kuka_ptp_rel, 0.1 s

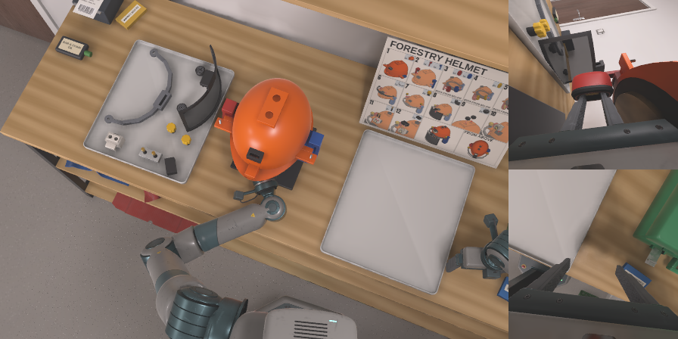R joints 71 72 -79 133 -99 89 46, 425 -360 98, 0 0 -100, 25 -97 0, 111. L joints 17 32 -48 111 -64 -87 -10, 631 344 111, 79 60 13, -6 -13 99, 35. Torso joints 705. Base. Camera 47 28 1657, 28 15 -95, 31 -95 -6

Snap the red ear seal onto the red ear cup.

L: PTP_REL {A1 -0.08, A2 -0.11, A3 -0.05, A4 -0.01, A5 -0.16, A6 -0.05, A7 0.01}
L: GRIP(45.9)
